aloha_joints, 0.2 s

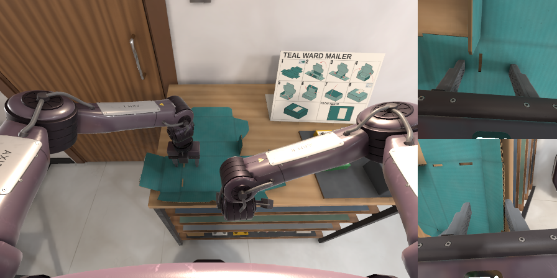R joints 78 23 -115 118 -71 -51 95, 374 -66 58, 46 0 -89, -89 0 -46, 51. L joints 81 16 -114 71 -62 0 -33, 517 87 15, 0 0 -100, 0 -100 0, 70. Torso joints 844. Base. Head 0 53. Camera 127 -1 688, 61 0 -80, 0 -100 0
[1.412, 0.274, -1.982, 1.235, -1.089, -0.006, -0.575, 0.63, 1.358, 0.394, -2.007, 2.061, -1.240, -0.891, 1.665, 0.47, 0.844, 0.000, 0.000, 0.000, -0.001, 0.919]

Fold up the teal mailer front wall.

[1.399, 0.268, -1.990, 1.221, -1.075, -0.003, -0.590, 0.64, 1.400, 0.417, -1.966, 2.046, -1.239, -0.836, 1.621, 0.46, 0.844, 0.000, 0.000, 0.000, -0.003, 0.918]
